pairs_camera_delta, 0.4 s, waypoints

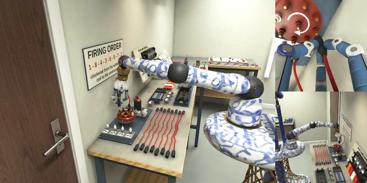R -114 61 1097, -17 89 43, -89 -32 31, 11, tips 0 -13 145, 12 7 146, -11 6 146. Base. Camera 623, -3 -93 -37

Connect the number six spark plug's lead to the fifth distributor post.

position x=+0 y=+3 z=+3 rotation rx=+0.1 ry=-0.1 rz=+0.1 grip=+19 thumb thumb_x=+0 thumb_y=+29 thumb_z=-20 index index_x=-35 index_y=-20 index_z=-31 middle middle_x=+35 middle_y=-20 middle_z=-32 | base forward=+0 left=+1 turn_left=+0.0
